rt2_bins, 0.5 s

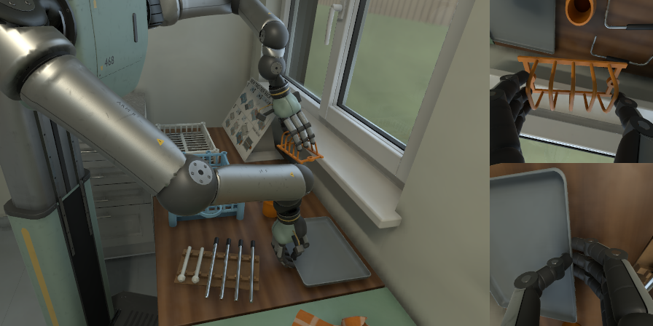R 570 18 29, 19 8 -98, -90 -38 -20, 0, tips 0 -7 143, 23 7 146, 0 7 146, -23 7 146. L 540 279 280, 42 8 -90, -46 88 -13, 111, tips 0 67 146, 23 -63 147, 0 -62 147, -23 -63 147. Base. Camera 487 -660 689, -9 87 -49, 99 15 8

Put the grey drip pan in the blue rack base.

0 127 128 145 132 117 127 254 128 128 128 128 128 128 128 128 128 128 128 128 128 128 128 128 128 128 60 128 128 128 128 128 128 128 128 128 128 128 128 128 128 128
